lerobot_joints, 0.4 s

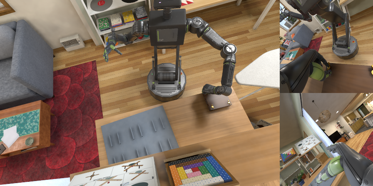R joints -24 27 72 143 86 -49 58, 316 -399 1210, 79 61 -8, 60 -73 32, 96, tips 15 -12 123, 21 106 124, 4 106 125, -13 107 122, -28 104 102. L joints 81 47 -93 59 122 -96 -118, 480 324 913, 1 0 -100, 63 78 1, 4, tips 16 -32 124, 16 -59 124, 6 -44 72, -10 -40 64, -21 -39 58. Torso joints 441. Base. Camera 1061 -10 2226, -39 -15 -91, -7 99 -14
{"right_j1.pos": -24.3, "right_j2.pos": 27.1, "right_j3.pos": 72.4, "right_j4.pos": 142.5, "right_j5.pos": 85.9, "right_j6.pos": -48.6, "right_j7.pos": 58.1, "right_grip.pos": 100, "right_thumb_x.pos": 14.9, "right_thumb_y.pos": -12.0, "right_thumb_z.pos": 123.1, "right_index_x.pos": 21.1, "right_index_y.pos": 105.6, "right_index_z.pos": 124.2, "right_middle_x.pos": 3.9, "right_middle_y.pos": 106.3, "right_middle_z.pos": 125.3, "right_ring_x.pos": -12.5, "right_ring_y.pos": 106.7, "right_ring_z.pos": 121.6, "right_little_x.pos": -28.2, "right_little_y.pos": 104.4, "right_little_z.pos": 102.2, "left_j1.pos": 81.5, "left_j2.pos": 46.9, "left_j3.pos": -92.7, "left_j4.pos": 58.7, "left_j5.pos": 122.4, "left_j6.pos": -96.2, "left_j7.pos": -118.3, "left_grip.pos": 4, "left_thumb_x.pos": 15.7, "left_thumb_y.pos": -31.9, "left_thumb_z.pos": 124.3, "left_index_x.pos": 16.0, "left_index_y.pos": -58.9, "left_index_z.pos": 124.2, "left_middle_x.pos": 6.3, "left_middle_y.pos": -43.6, "left_middle_z.pos": 72.5, "left_ring_x.pos": -9.8, "left_ring_y.pos": -40.4, "left_ring_z.pos": 64.2, "left_little_x.pos": -21.5, "left_little_y.pos": -39.4, "left_little_z.pos": 58.2, "t1.pos": 440.5, "forward.pos": 0.0, "left.pos": 0.0, "turn_left.pos": 0.0}

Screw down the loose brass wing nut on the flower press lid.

{"right_j1.pos": -24.3, "right_j2.pos": 27.1, "right_j3.pos": 72.4, "right_j4.pos": 142.5, "right_j5.pos": 86.0, "right_j6.pos": -48.6, "right_j7.pos": 58.1, "right_grip.pos": 100, "right_thumb_x.pos": 14.9, "right_thumb_y.pos": -12.0, "right_thumb_z.pos": 123.1, "right_index_x.pos": 21.1, "right_index_y.pos": 105.6, "right_index_z.pos": 124.3, "right_middle_x.pos": 3.9, "right_middle_y.pos": 106.3, "right_middle_z.pos": 125.3, "right_ring_x.pos": -12.6, "right_ring_y.pos": 106.7, "right_ring_z.pos": 121.6, "right_little_x.pos": -28.2, "right_little_y.pos": 104.3, "right_little_z.pos": 102.2, "left_j1.pos": 81.5, "left_j2.pos": 52.9, "left_j3.pos": -90.2, "left_j4.pos": 65.8, "left_j5.pos": 124.4, "left_j6.pos": -89.0, "left_j7.pos": -103.7, "left_grip.pos": 12, "left_thumb_x.pos": 15.0, "left_thumb_y.pos": -28.3, "left_thumb_z.pos": 124.4, "left_index_x.pos": 14.7, "left_index_y.pos": -67.1, "left_index_z.pos": 125.4, "left_middle_x.pos": 6.5, "left_middle_y.pos": -43.5, "left_middle_z.pos": 73.2, "left_ring_x.pos": -9.8, "left_ring_y.pos": -40.4, "left_ring_z.pos": 65.4, "left_little_x.pos": -21.1, "left_little_y.pos": -39.5, "left_little_z.pos": 58.4, "t1.pos": 440.5, "forward.pos": 0.0, "left.pos": 0.1, "turn_left.pos": 0.0}
